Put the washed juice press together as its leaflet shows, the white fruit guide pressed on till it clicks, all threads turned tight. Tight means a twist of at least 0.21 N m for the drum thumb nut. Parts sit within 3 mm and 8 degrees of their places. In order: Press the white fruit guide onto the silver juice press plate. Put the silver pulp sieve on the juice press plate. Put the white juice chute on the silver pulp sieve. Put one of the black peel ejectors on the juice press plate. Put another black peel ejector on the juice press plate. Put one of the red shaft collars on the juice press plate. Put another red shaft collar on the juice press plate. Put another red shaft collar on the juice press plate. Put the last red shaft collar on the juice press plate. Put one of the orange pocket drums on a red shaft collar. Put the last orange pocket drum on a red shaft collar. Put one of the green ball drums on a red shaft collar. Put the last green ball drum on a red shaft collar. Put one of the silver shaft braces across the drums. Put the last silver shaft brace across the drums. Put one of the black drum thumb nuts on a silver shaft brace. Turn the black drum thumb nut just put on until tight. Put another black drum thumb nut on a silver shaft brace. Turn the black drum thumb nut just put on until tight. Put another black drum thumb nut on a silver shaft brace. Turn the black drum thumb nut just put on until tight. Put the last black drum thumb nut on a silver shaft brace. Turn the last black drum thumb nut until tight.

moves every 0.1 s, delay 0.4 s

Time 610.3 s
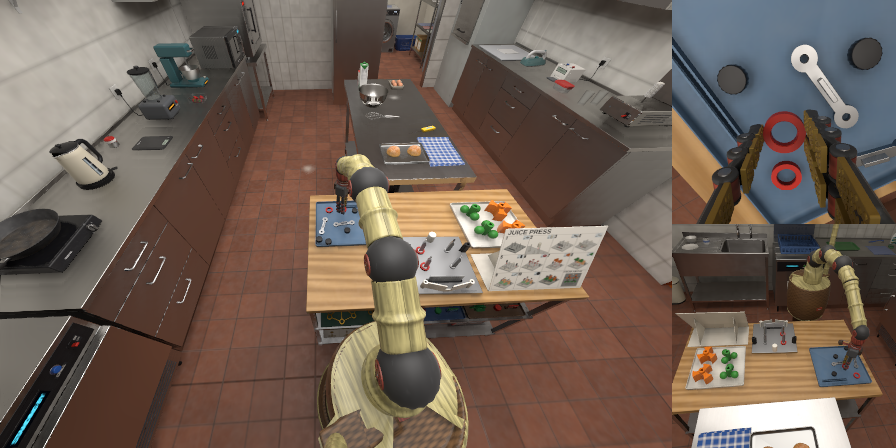C552 R514726455500600500455500411040e527607363

R549489475
R550489475
R550489474499501499500
R551489474
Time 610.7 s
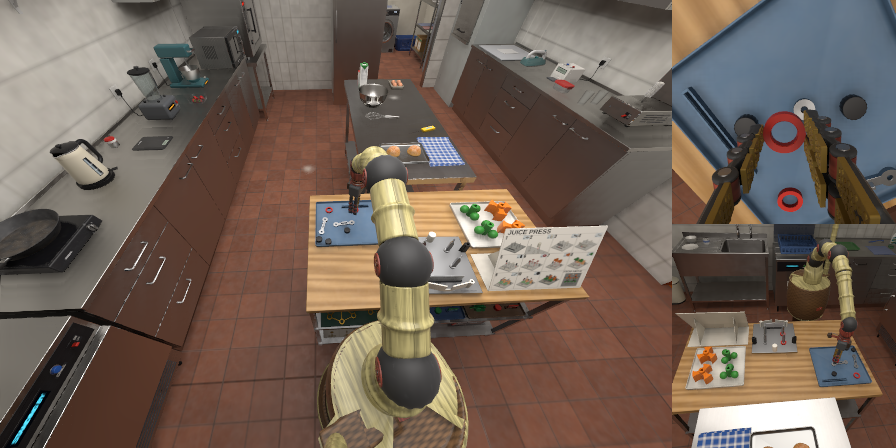C552 R531720447499600500454500411040e535594358

R550489474
R551490474
R550489475
R551489474
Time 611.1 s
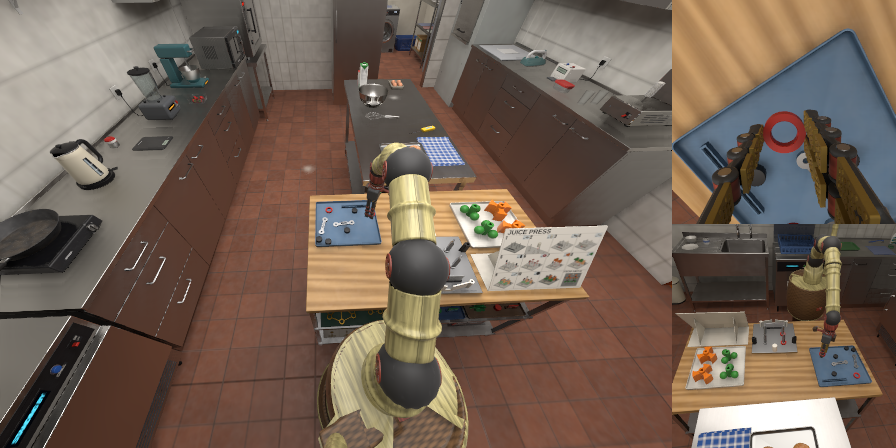C552 R551716438499600500454500411040e545585353

R550489474
R551489474
R550489475500501499500
R551489475
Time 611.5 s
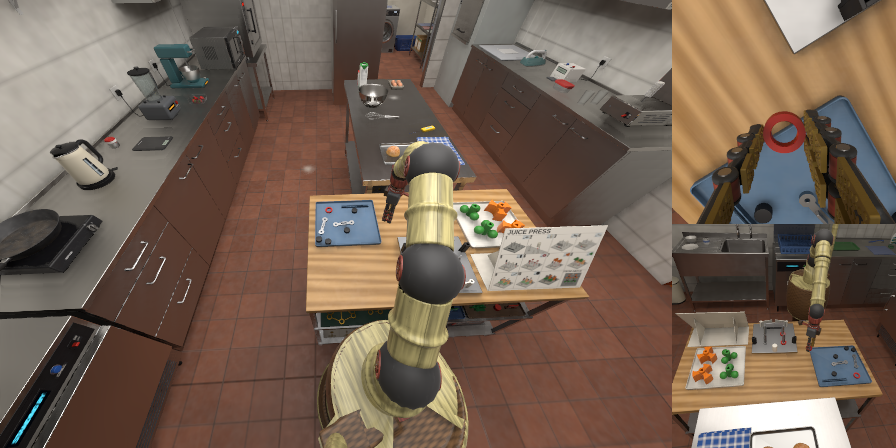C552 R571713428499600500454500411040e555579347

R550489474
R550490474499501500500
R550489475
R551489475
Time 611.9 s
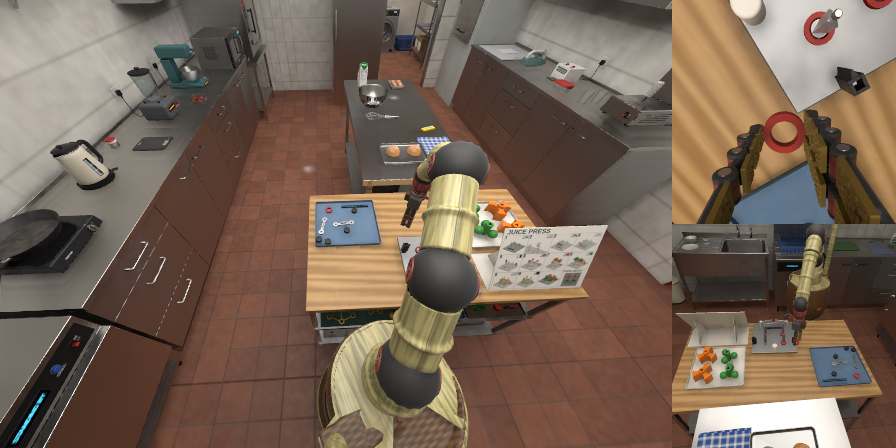C552 R591709418499600500453500412040e565574340

R550490475
R549491475
R546495476
R541499478500501499500
